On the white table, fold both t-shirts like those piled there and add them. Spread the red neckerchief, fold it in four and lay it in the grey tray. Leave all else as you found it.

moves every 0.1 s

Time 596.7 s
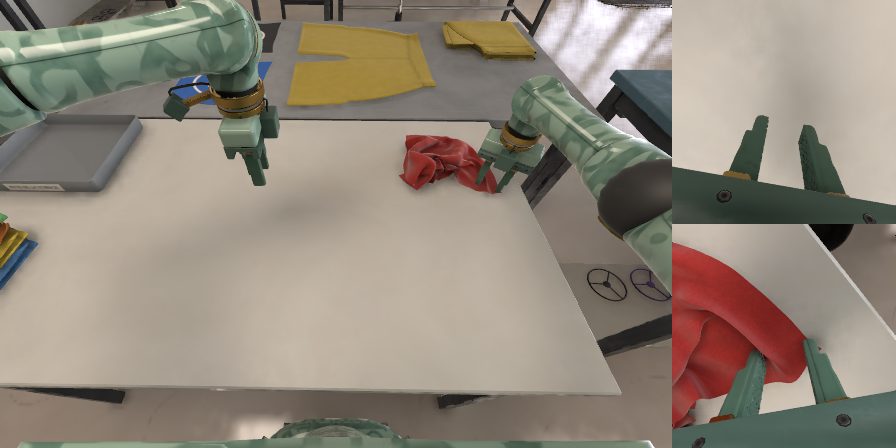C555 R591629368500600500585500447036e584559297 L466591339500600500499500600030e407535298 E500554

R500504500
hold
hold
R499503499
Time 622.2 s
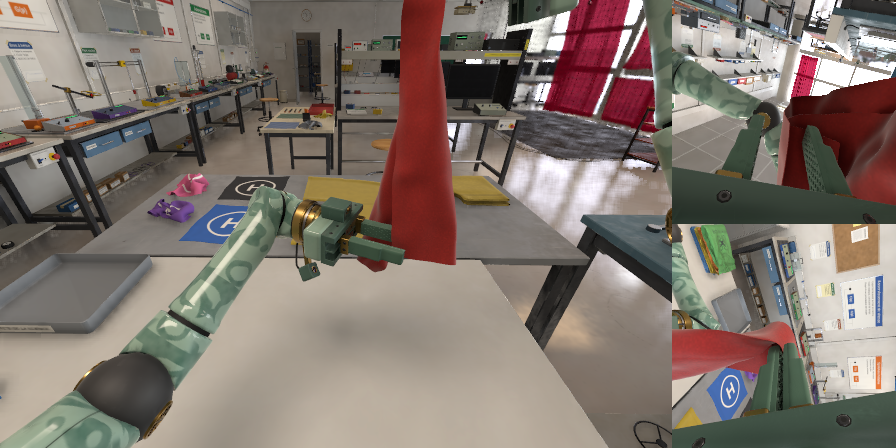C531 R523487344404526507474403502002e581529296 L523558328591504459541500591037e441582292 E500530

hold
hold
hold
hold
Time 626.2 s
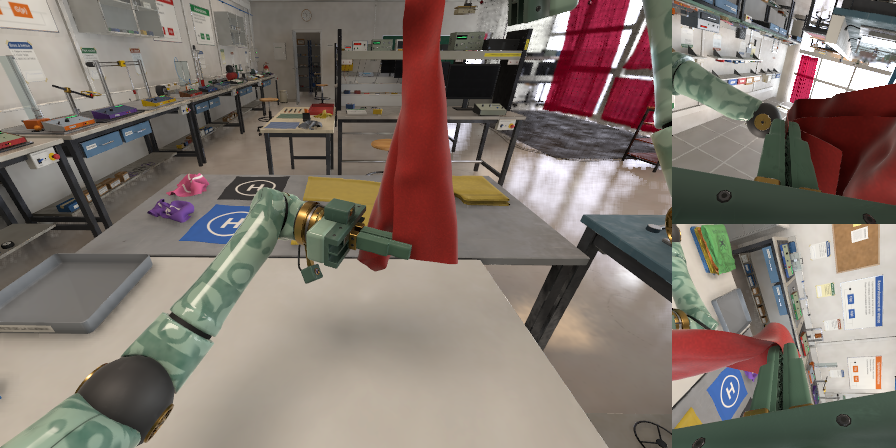C531 R523487344404526507474403502002e581529296 L524558327591504459541500591002e441583291 E500530

R501502501501506498500 L489498500502497506500
R502503501500507498500 L485498500502495507500
R502503500500507498500 L485498500502495507500
R502504501500508498500 L485498500503495508500
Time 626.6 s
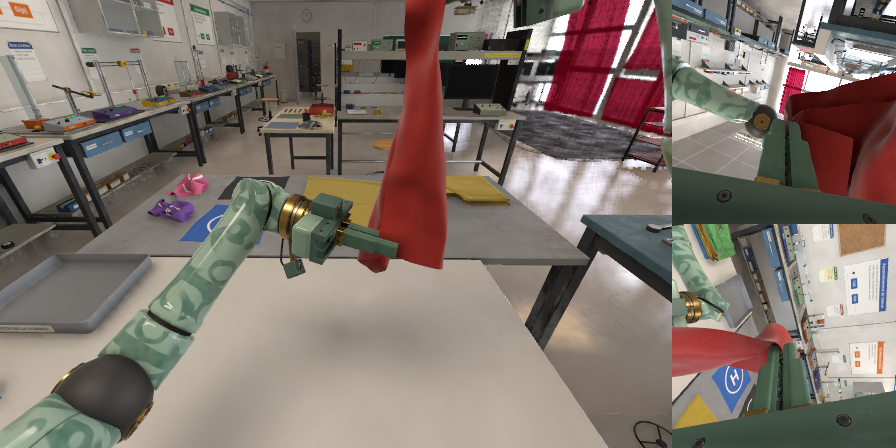C531 R524488345405528516472404504002e583531296 L519558328593513465535501594002e434583291 E500530

R503503502501508498500 L484497500503495508500
R503504501501509497500 L483497500503494509500
R502505501501509497500 L483497501503494509500
R502505501500509497500 L482497502503494509500
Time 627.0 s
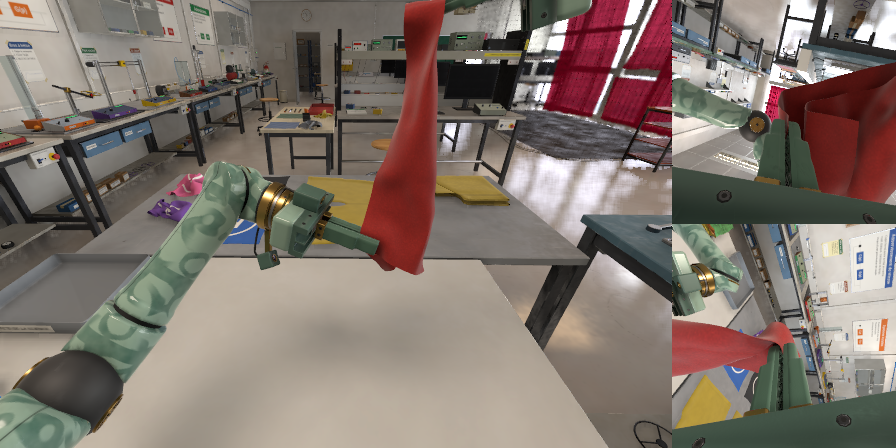C531 R525490346409532528469405507002e587534295 L512557328593526474527501596002e426580292 E500530

R502505502500509497500 L482498502503494509500
R501506502500509497500 L482497502504494510500
R501506502500510498500 L482497502504494510500
R501507502499510498500 L482496503504494510500
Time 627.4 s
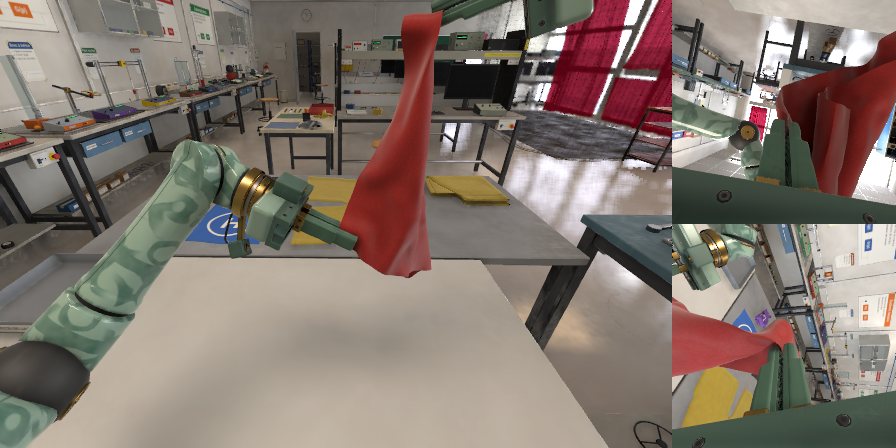C531 R526493347415535540467406512002e590536294 L504556329590540484518499598002e418575292 E500530

R501508502498510497500 L482496504505495510500
R501508502498511497500 L481496505506495510500
R500508502498511497500 L481497505505494511500
R500509503498511498500 L481496504505494511500
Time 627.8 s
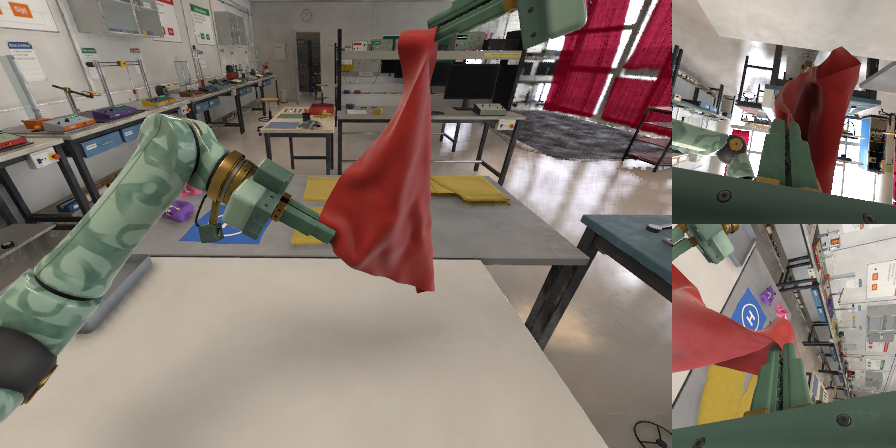C531 R526497348424539551466408519002e592537293 L497555331584554494511494599002e411569292 E500530

R500510504498511498500 L480496505506494511500
R500511504498511497500 L480496506506494511500
R500511503498511497500 L481496507505493511500
R500512503498511497500 L481495507505493511500
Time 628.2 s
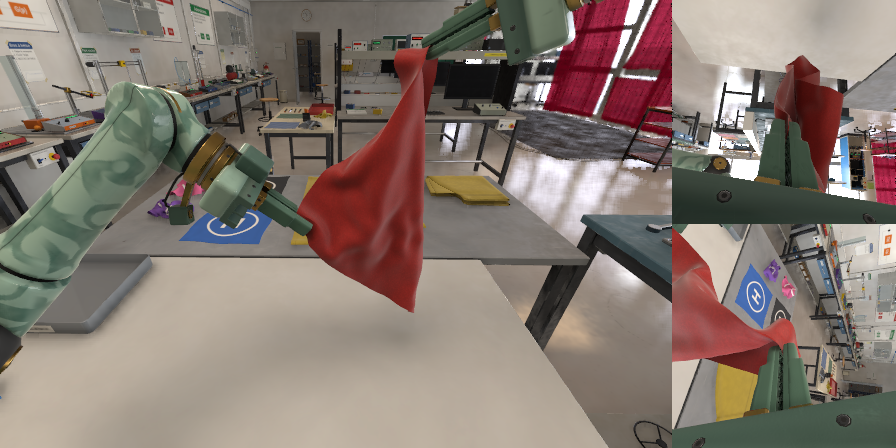C531 R526501350435544562466410528002e594537292 L488553334575566506503487599002e406561292 E500530

R501512504498511498500 L481495507506494512500
R500513505498511498500 L481495508506494512500
R500514505497512498500 L481496509506493511500
R499515505497512498500 L481496509507494510500
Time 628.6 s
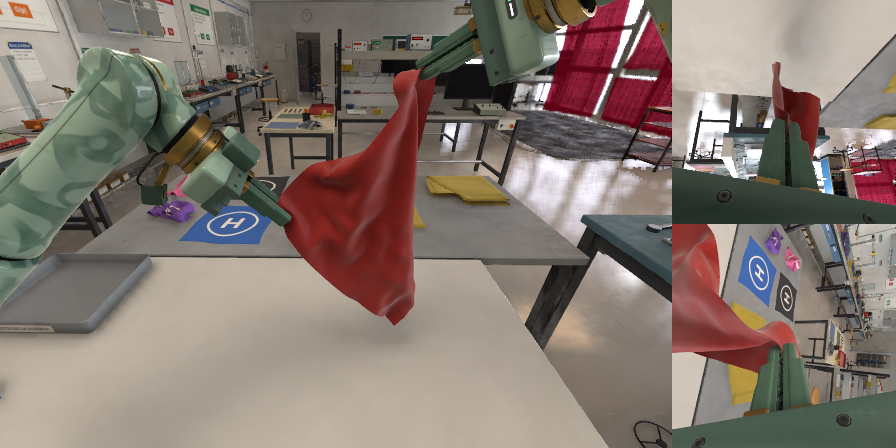C531 R526507352447548570469412536002e594537292 L480552338561577519497479598002e402553291 E500530

R499516505497511498500 L481495510508495510500
R498517506497511498500 L482495511509494510500e497492499
R498518508497511499500 L482494511509494509500
R498519508497511499500 L482494511509495509500
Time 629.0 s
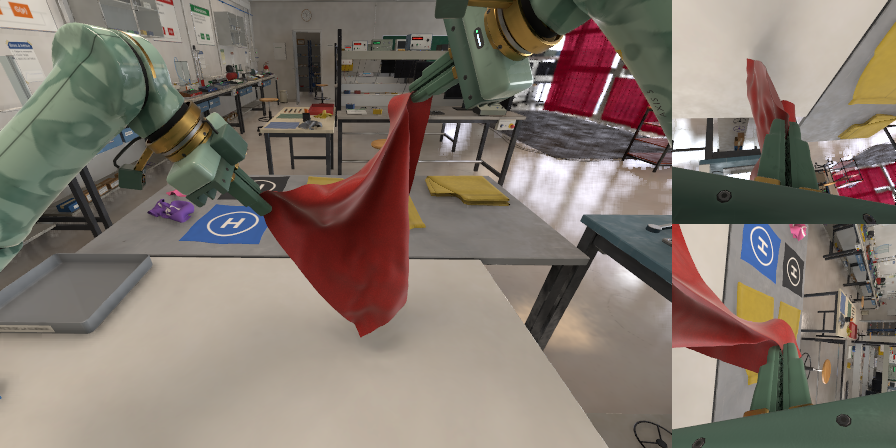C531 R526513355459551575473414544002e593537292 L473550342550581531493468595002e400550290 E500530

R498520508497511498500e493505504 L481494511509495509500
R498519509497511498500 L482494512509495509500
R498519510497511499500 L483495513509495509500
R498518510498511499500 L484496514509495509500
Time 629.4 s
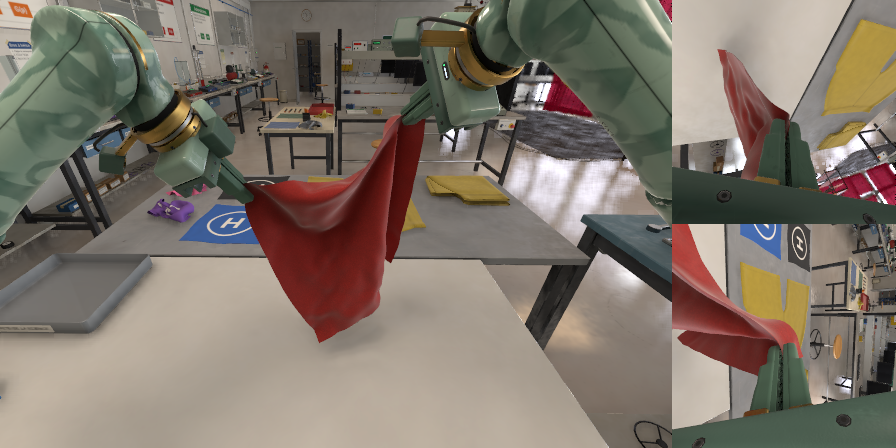C531 R525523359474556579479417552002e590538294 L465548348535582546492454588002e399547290 E500530

R499518509498511499500 L485495514509496509500
R498517509497510499500 L486495514509496509500
R498516510497508499500 L487497515509495508500
R498515511498507500500 L489498517508495508500
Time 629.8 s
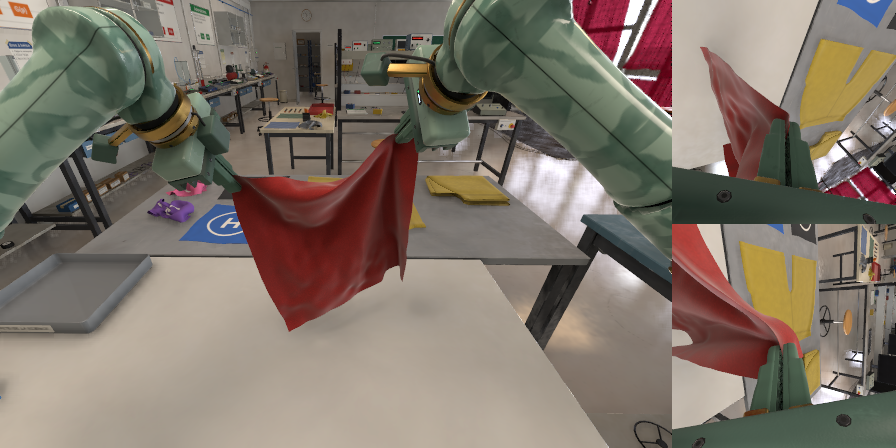C531 R524530364486559579486419558002e586539296 L459546354522579558493442581002e399546290 E500530

R498515511498506501500 L490498517508496507500
R498515512498505501500 L491498518508497506500
R498514512498505501500 L491499519507497506500
R498513512498505500500 L491499521507497506500
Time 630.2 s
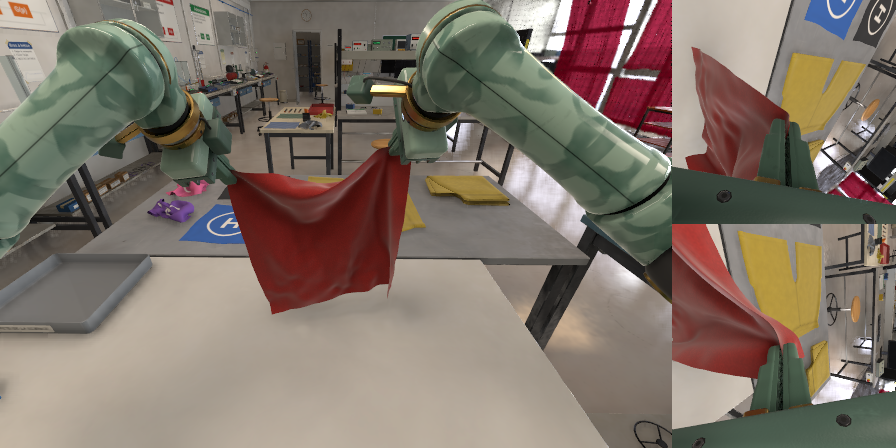C531 R523537369492561579492421561002e582541297 L455546362511574566495434575002e401547291 E500530

R498513513498505500500 L491499522507498505500
R498512513499505501500 L491500522507498505500
R498511513499504501500 L491500521507497505500
R499511512499504500500 L492500521506497505500
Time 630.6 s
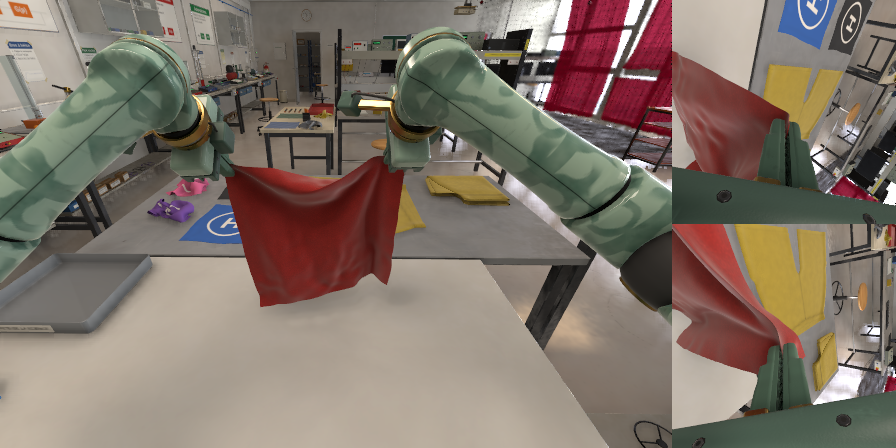C531 R522542375497563577496423563002e578542299 L451546372503568573498427568002e404549292 E500530

R499510511499504500500 L493500520506498504500
R499506507 L496500512
L498499503502500501500
L500498499
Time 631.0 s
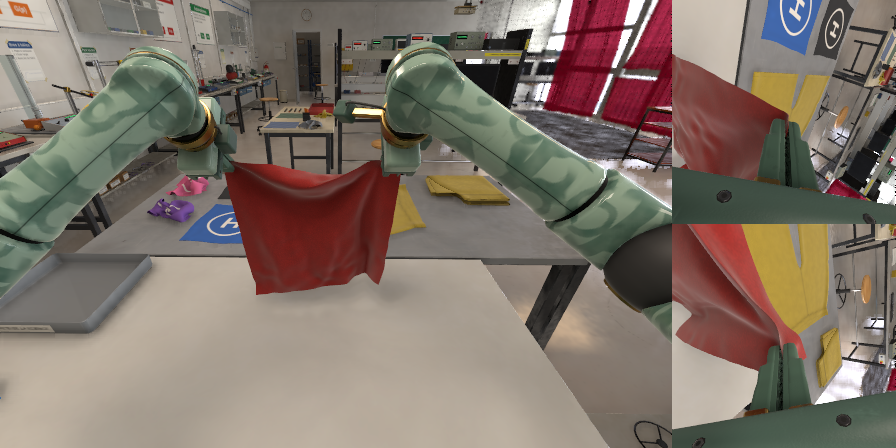C531 R522545378499564577498423564002e575543299 L449546377500564576499424564002e405550293 E500530

hold
hold
hold
hold
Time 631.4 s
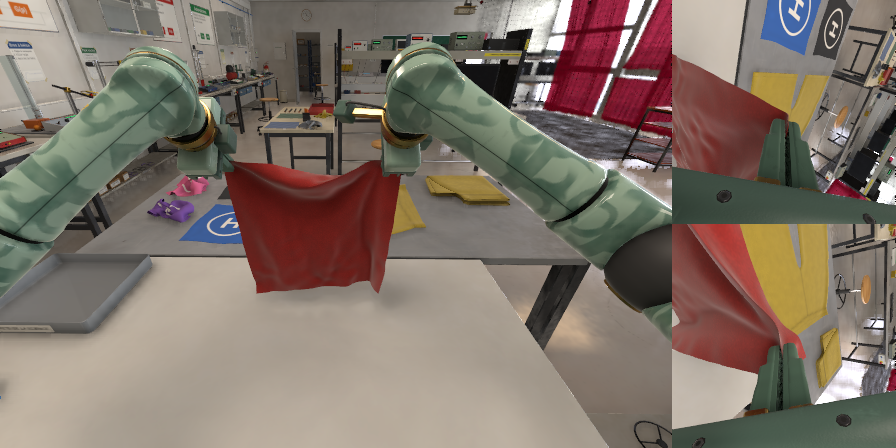C531 R522545378499564577498423564002e575543299 L449546377500564577500423564002e405550293 E500530

hold
hold
hold
hold
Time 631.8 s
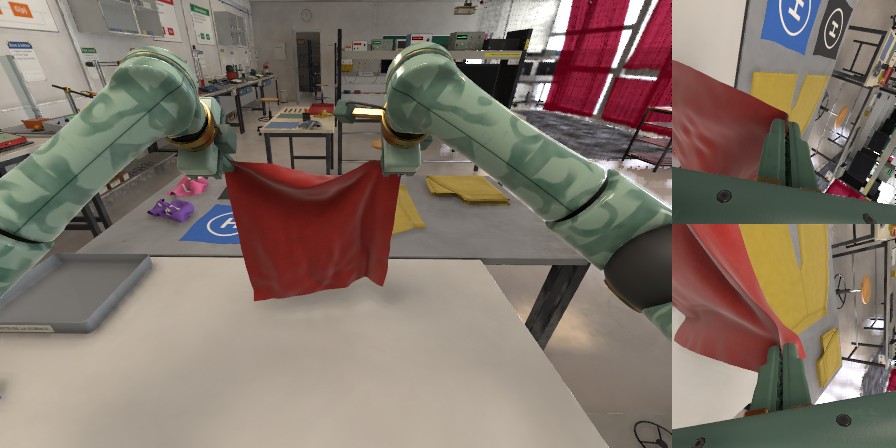C531 R522545378499564577498423564002e575543299 L449546377500564577499423564002e405550293 E500530

hold
hold
hold
hold
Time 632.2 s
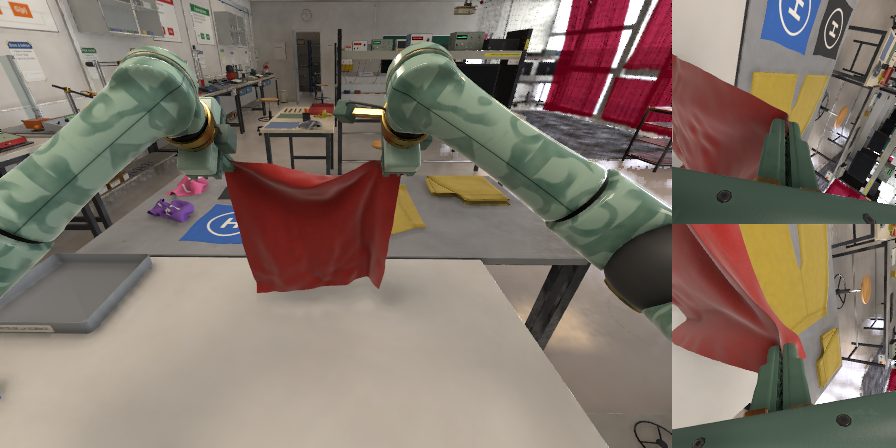C531 R522545378499564577498423564002e575543299 L449546377500564577499423564002e405550293 E500530

hold
hold
hold
hold
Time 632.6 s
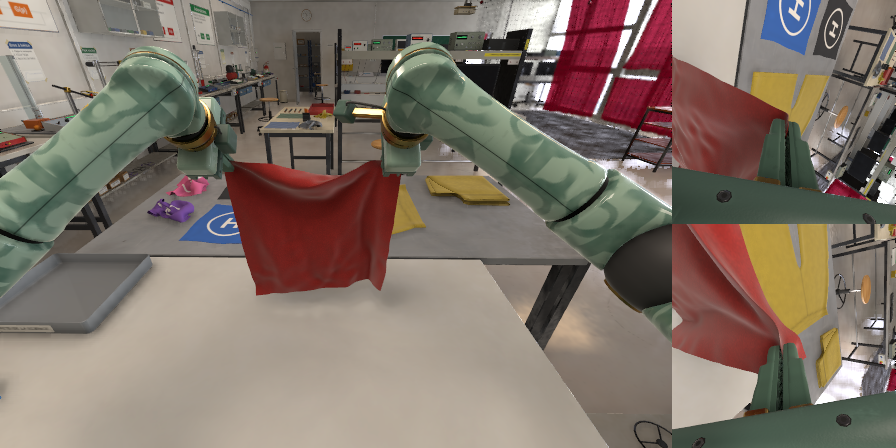C531 R522545378499564577498423564002e575543299 L449546377500564577499423564002e405550293 E500530

hold
hold
hold
hold
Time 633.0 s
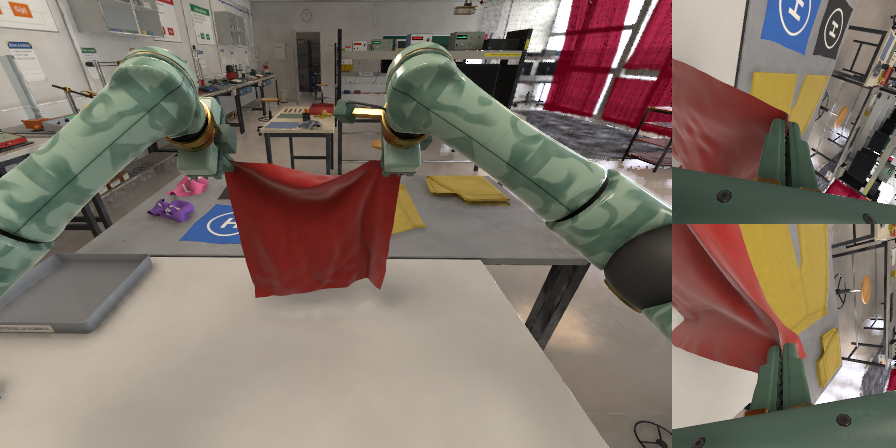C531 R522545378499564577498423564002e575543299 L449546377500564577499423564002e405550293 E500530

hold
hold
hold
hold
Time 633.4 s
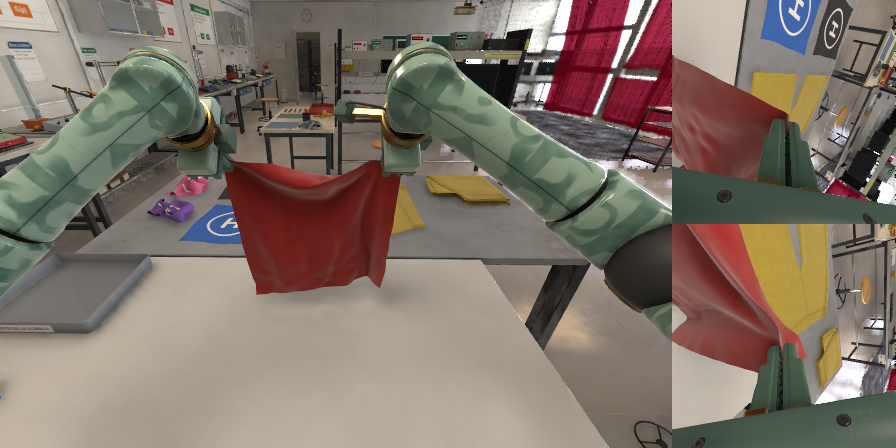C531 R522545378499564577498423564002e575543299 L449546377500564577499423564002e405550293 E500530

hold
E500501
E500514
E500541
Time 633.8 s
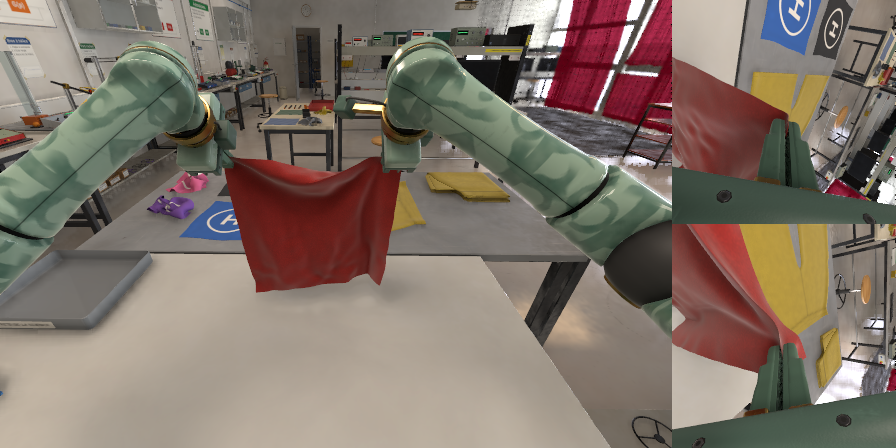C532 R522545378499564577498423564002e575542299 L449545377500564577499423564002e405549293 E500531

E500570
E500587
E500581
E500555
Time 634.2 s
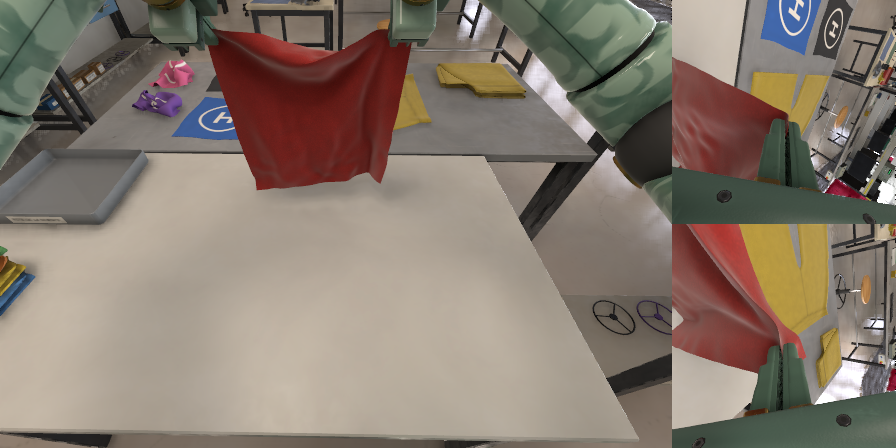C551 R522537381499564577498423564002e575534302 L449537381500564577500423564002e405541296 E500550

hold
hold
hold
hold
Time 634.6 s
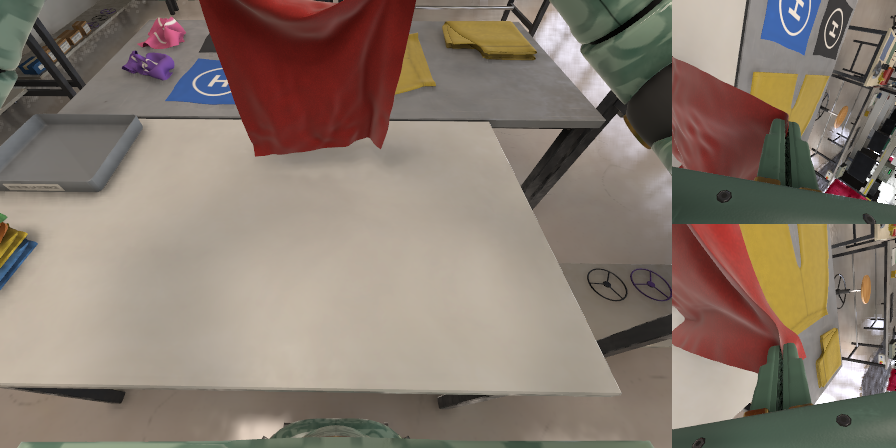C555 R522535382499564577498423564002e575533303 L449536381500564577500423564002e405540297 E500554

hold
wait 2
R501502506500500501500 L498502506501500500500
R502506513 L497504513
R502508516501501501500 L496507517502499500500
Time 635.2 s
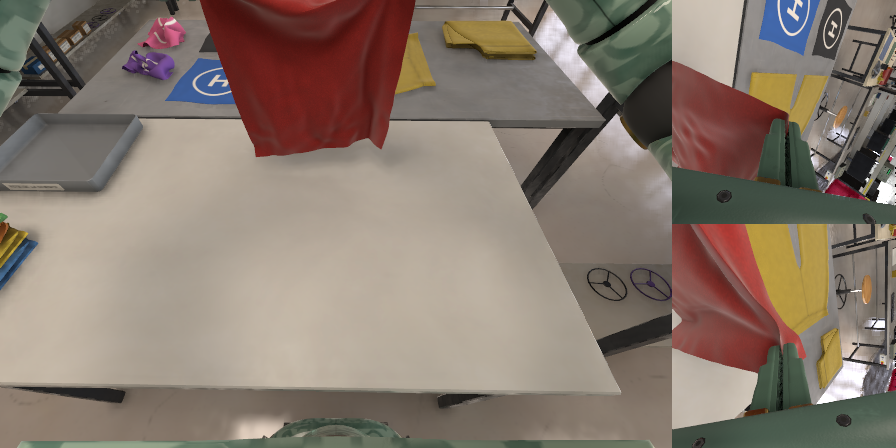C555 R522536384499564577499423564002e574533304 L448536383500564577500423564002e406540298 E500554

R503508514502501500500 L496507515
R503509511502500500500 L497508511502500500500
R502510508 L498510507502500500500
R501513504 L499513503
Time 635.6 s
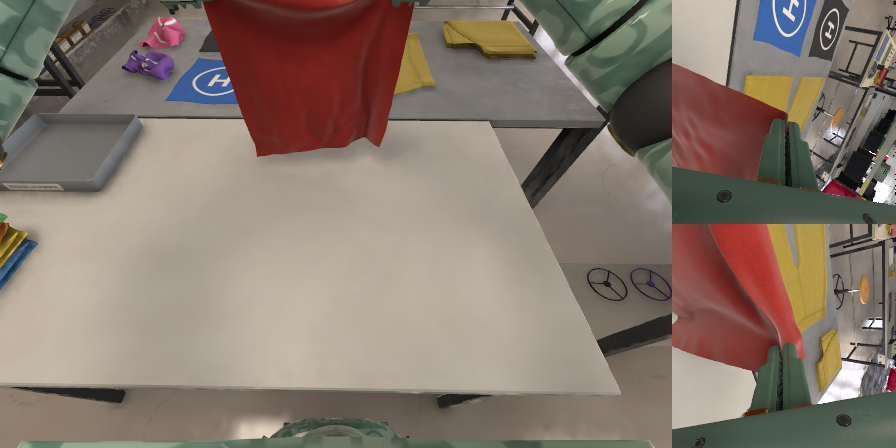C555 R523541390499563578500422563002e573536304 L447541390499562578499422562002e408542298 E500554

R500516500 L499515499
R500519496 L500519496499500500500
R500520494499500500500 L500521494
R500520493498500500500 L500520493498500500500
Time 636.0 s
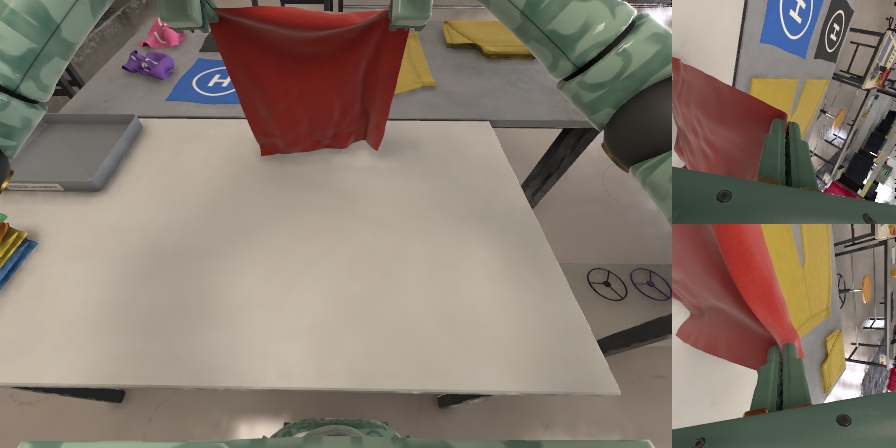C555 R523548389499563578499422563002e575540303 L447548389499563578499422563002e406547297 E500554

R500519492497500500500 L500517491498500500500
R500514489497500500500 L500513488497500500500
R501510486497500500500 L500508485497500500500
R501507481497500500500 L500506481496500500500
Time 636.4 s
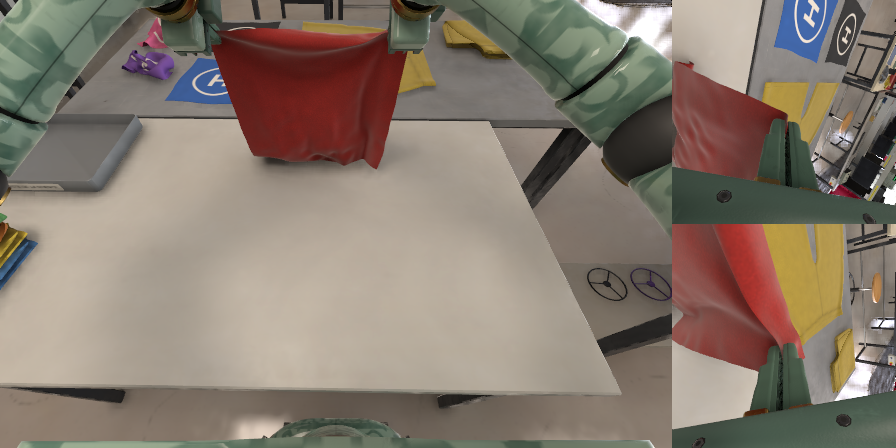C555 R524555385499566575499425566002e578544302 L447554384499565576499424565002e403550295 E500554

R500506478496500500500 L501505477496500500500
R500505475496500500500 L500505475496500500500
R500505474495500500500 L500505474496500500500
R501507475495501500500 L500507475496500500500
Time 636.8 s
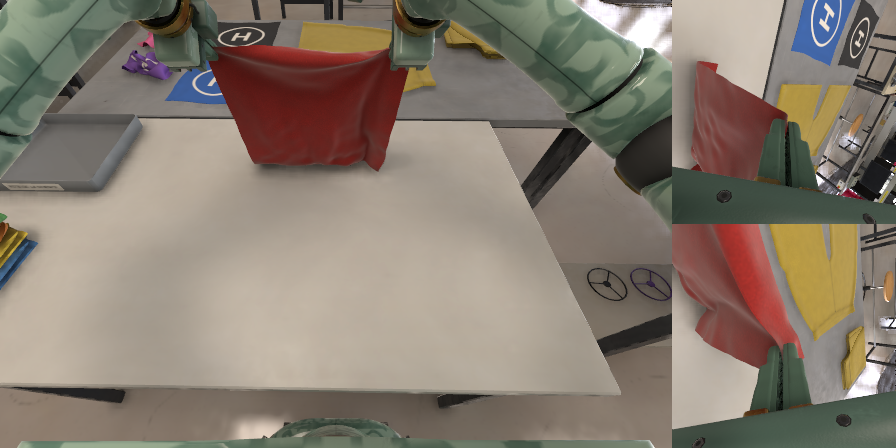C555 R524557375499569572499428569002e582546301 L447557374499569572499428569002e399551292 E500554

R500508476495500500500 L501508477495500500500
R500509478495500500500 L500509479495500500500
R500510478495500500500 L501510479495500500500
R500511478495500500500 L501511479495500500500
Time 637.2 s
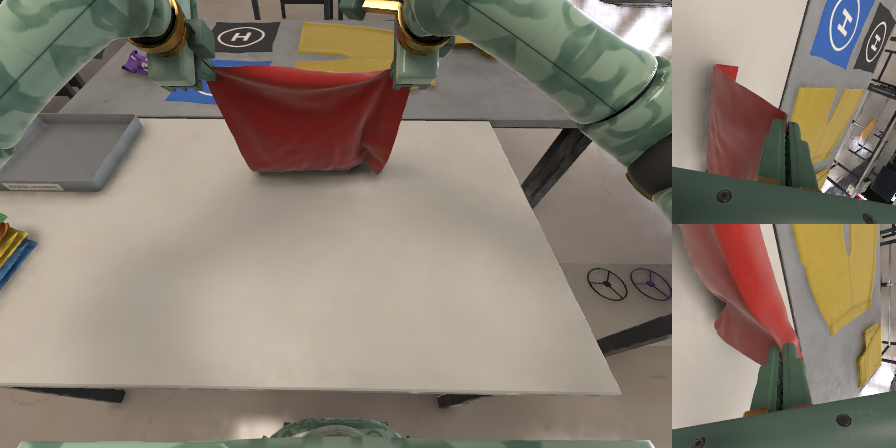C555 R524561366499574567500433574002e585547300 L447561365499574568499432574002e395551290 E500554

R500512479495500500500 L500511479495500500500
R501512480494500500500 L500511480495500500500
R500512480494500500500 L500512480494500500500e496503496
R500511480494500499500 L500512480494500500500
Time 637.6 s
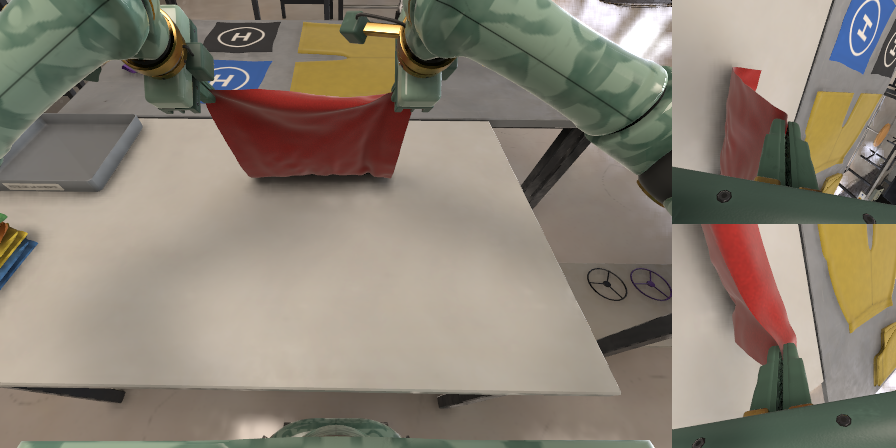C555 R524566358499579562500438579002e588548299 L447566357499578562499438578002e392552287 E500554

R500512481494500499500 L500511481494500500500
R500511481495500500500 L500511482494500500500
R500511482495500500500 L501511482494500500500
R501511483494500500500 L501511482495500500500
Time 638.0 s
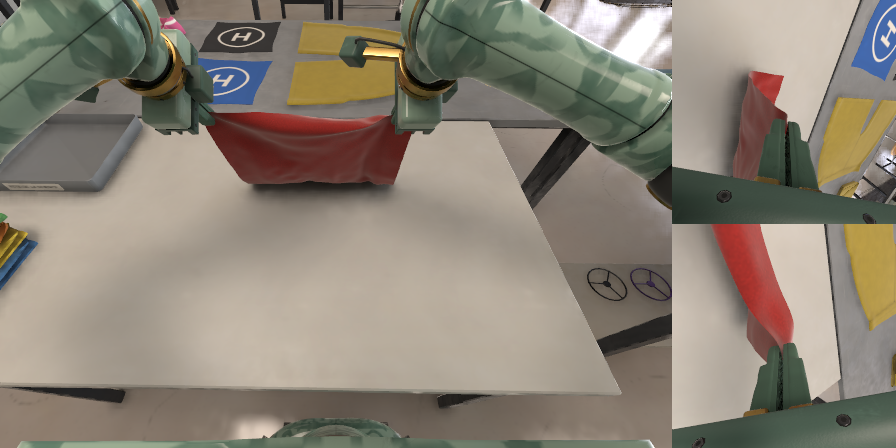C555 R524571350499583556499444583002e590548298 L448571349499583556499444583002e390553285 E500554

R500511483494500500500 L500510483495500500500
R500510483495500500500 L500510484495500500500
R500510484495500500500 L500510485495500500500
R500510485495500500500 L501510485495500500500
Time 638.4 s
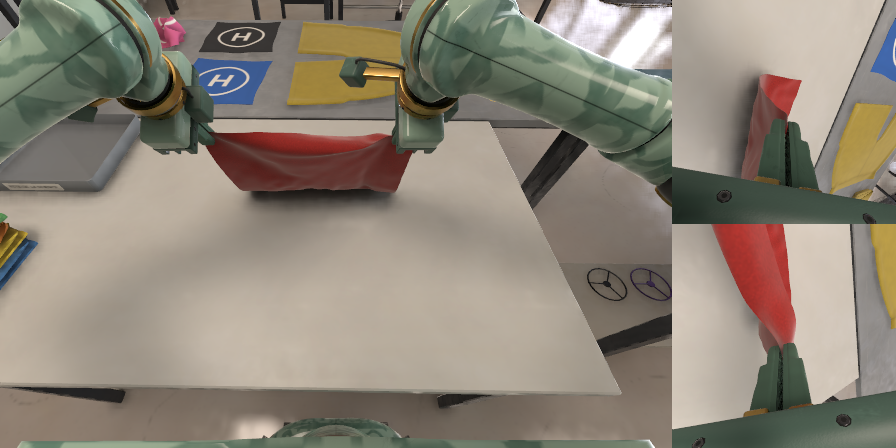C555 R524576343499587550499450587002e591548297 L448575342499586550498450586002e387553284 E500554

R500510486495500500500 L501510486495500500500
R501509487496500500500 L500509487496500500500
R501508488496500500500 L500508488496500500500
R500505492 L500505492497500500500
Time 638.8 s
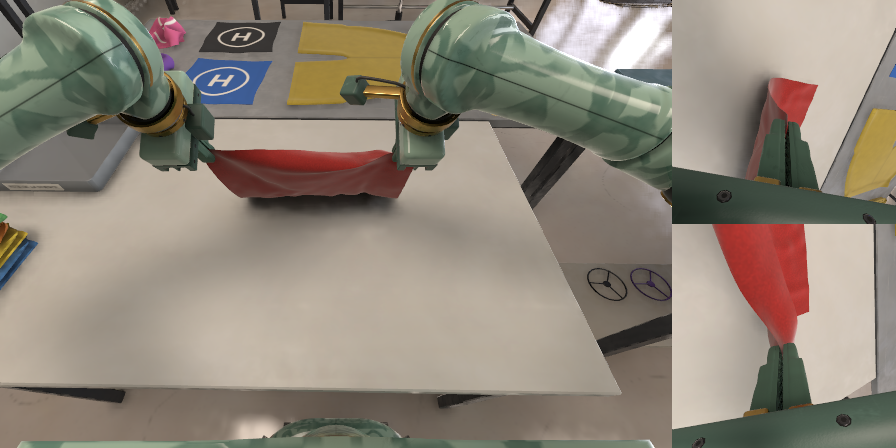C555 R524580338499590544500456590002e593548297 L448579337499589545498455589002e386553282 E500554

hold
hold
hold
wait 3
R500500499 L500500499
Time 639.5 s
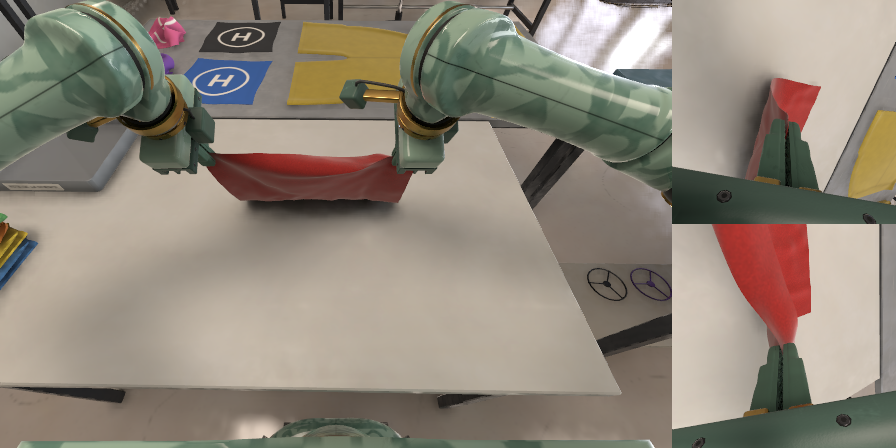C555 R524581337499590544499456590002e593548297 L448580336499590544498456590002e386553282 E500554

R500503495 L500504495
R501507491499500500500 L499507491499500500500
R501510489 L499509489
R502511489499500499500 L500510488498500500500
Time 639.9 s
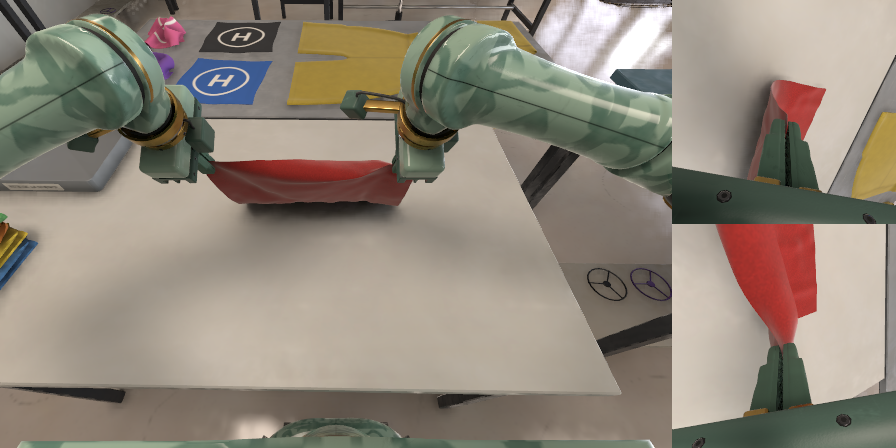C555 R524583334499590543499457590002e594549296 L448582333499590543499457590002e385554281 E500554

R502511488499500499500 L500511487
R502511487498500500500 L499512487
R501512486 L499512487499501500500
R501513486498500500500e502510497 L499513486498501500500
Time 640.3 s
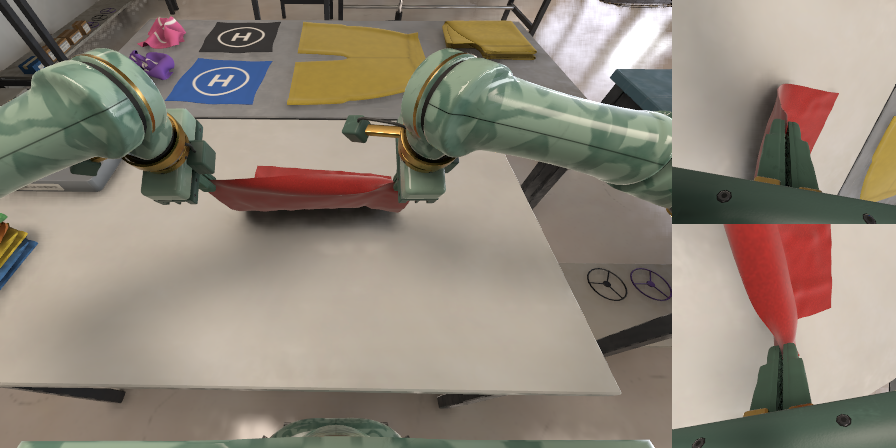C555 R525588329499591541499459591002e595552295 L447588328500591542499458591002e383556278 E500554

R501514486 L499513486498500500500
R501514486 L499514485498500500500
R501513485499500500500 L500514485498500500500
R501514485498500499500 L500514485
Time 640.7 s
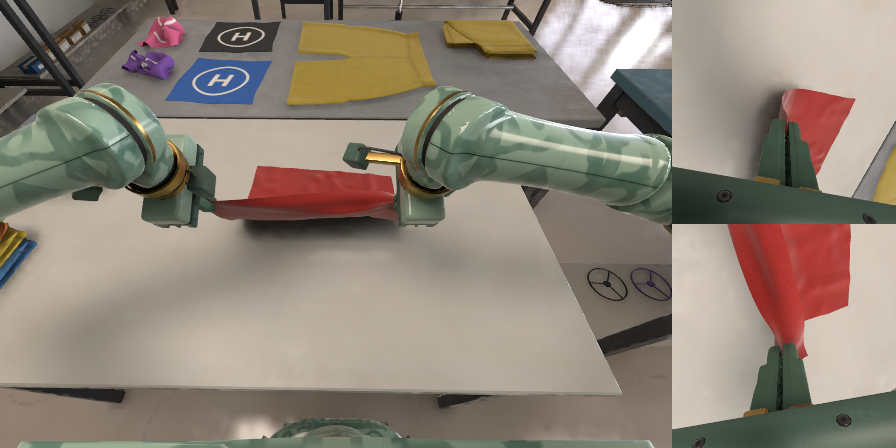C555 R525594323499592540499460592002e596555293 L447593322500592540499460592002e381558275 E500554

R501515485498500499500 L499514485498500500500
R501515485498500500500 L499515484
R501515484 L500515484498500500500
R501515484499500500500 L500515484e499510492
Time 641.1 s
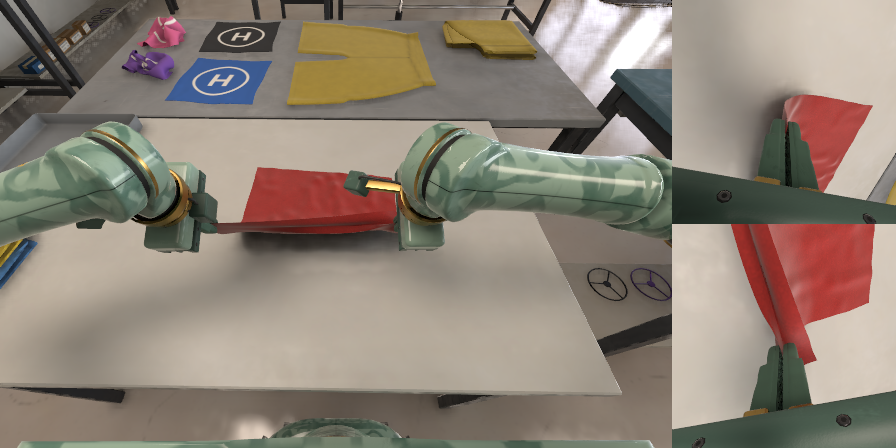C555 R525599317500593538499462593002e597559291 L447599316500592538499462592002e380561272 E500554

R501516484499500500500 L500515484498500501500e499511492
R501515485498500500500 L499516485e498509491
R501515485 L500516484
R500516484 L500515484499500500500
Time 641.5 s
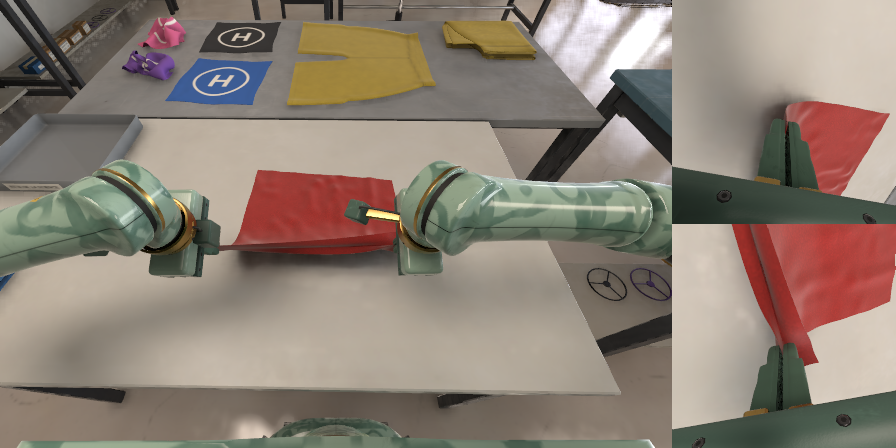C555 R526607310499593536499464593002e598563289 L447607309499593536499464593002e379565268 E500554

R500516485499500500500 L500515485
R500515485 L500515486499500500500
R501514486499500500500 L500515486499500500500
R501514486 L500515486499500500500
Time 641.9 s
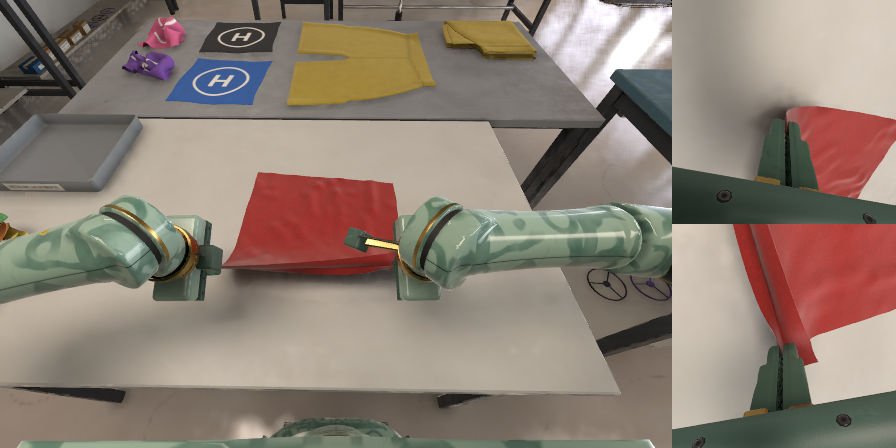C555 R526613305499594535499465593002e598568287 L447612304500594535499465594002e378568265 E500554

R500514487499500499500 L500514486499500500500
R500514488 L499514487
R500514488499500500500e500514492 L499514488
R500513489 L500513489
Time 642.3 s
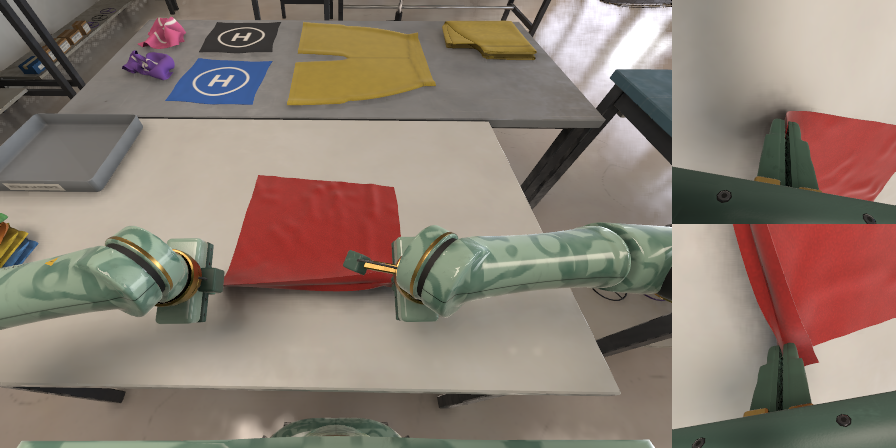C555 R526619300500594535499465594002e598572285 L447618299500594534499466594002e377571261 E500554

R501512490 L501512489
R501512490 L500512490
R501512490 L499511491
R500510492 L500510491
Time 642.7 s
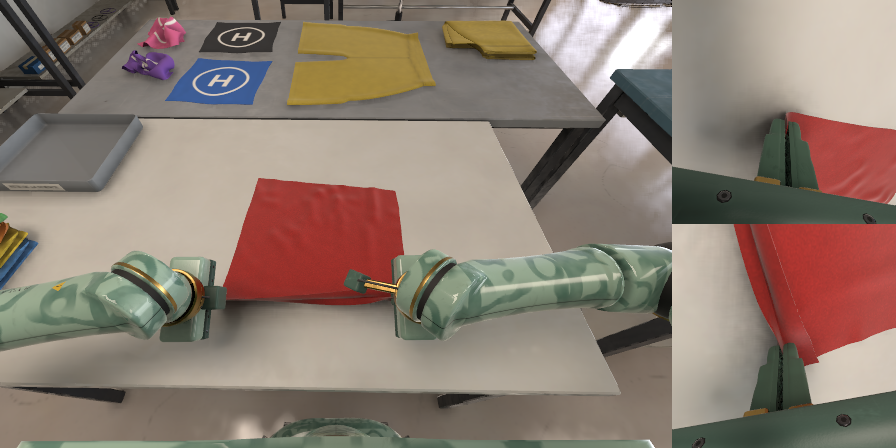C555 R526625295500594534499466594002e598577282 L447624294500594534499466594002e377573258 E500554

R500506495 L500506494
hold
hold
hold
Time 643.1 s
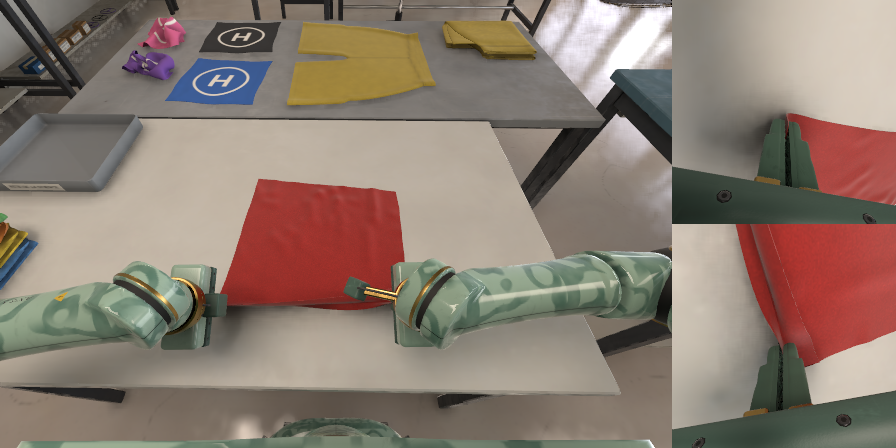C555 R526626294500594534499466594002e598578281 L447626293500594534499466594002e377574257 E500554

R501500499500500500510 L500500500499500501510
L500500499
R500499498 L500499499
R500498498500500500506 L500498498499500499504
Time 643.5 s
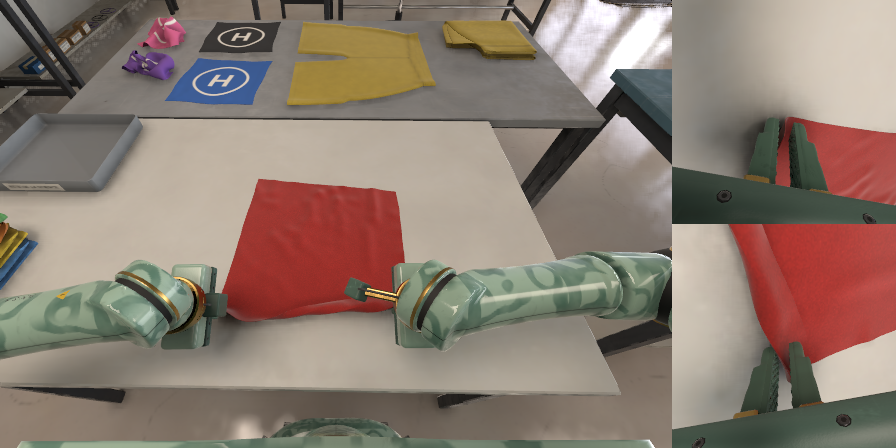C555 R526626293500594534499466594018e598578281 L447626292499594533499467594016e377574258 E500554

R500497498 L500498498
R500498498
L500500499
hold
hold
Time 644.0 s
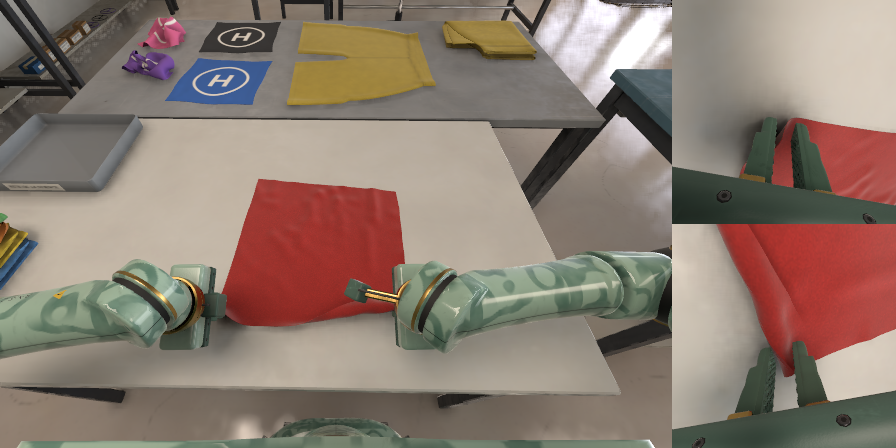C555 R526626293500594534499466594018e598577281 L447626292500595533499467594016e377574257 E500554

R500499500
R500498500500500500503 L500499499499499501503
R500495497498500500500 L500495497496499500500
R500491495495500500500 L500490495492500500503
R501488495492500500500 L499486493490500500500
